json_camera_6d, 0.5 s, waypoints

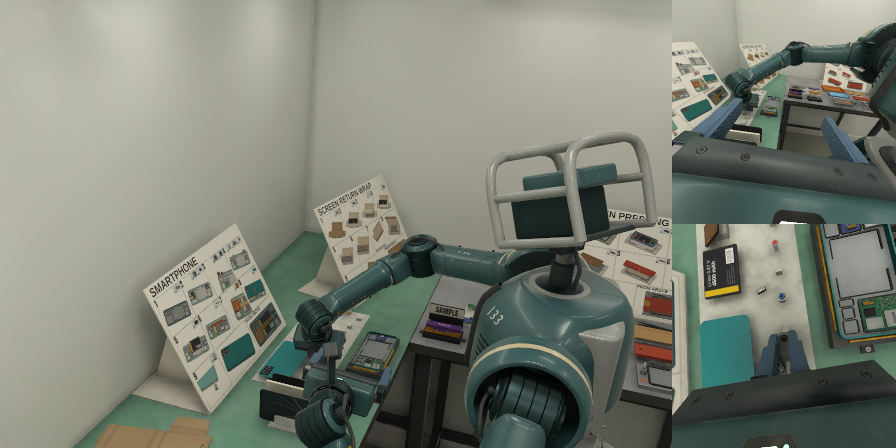R -29 322 1702, 10 58 81, 96 14 -22, 13. L 32 248 1251, 26 -24 93, 95 24 -20, 110. Base. Camera 936, 6 -93 -36
{"right": {"position": [-0.029, 0.322, 1.702], "rotation": [0.244, -0.801, 0.546, 0.965, 0.143, -0.221], "gripper": 0.013}, "left": {"position": [0.032, 0.248, 1.251], "rotation": [0.178, -0.940, -0.292, 0.948, 0.244, -0.205], "gripper": 0.110}, "base": [0.000, 0.000, 0.000]}

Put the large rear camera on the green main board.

{"right": {"position": [-0.020, 0.295, 1.690], "rotation": [0.130, -0.781, 0.611, 0.989, 0.062, -0.132], "gripper": 0.010}, "left": {"position": [0.032, 0.248, 1.251], "rotation": [0.178, -0.940, -0.292, 0.948, 0.244, -0.205], "gripper": 0.110}, "base": [0.000, 0.000, 0.000]}
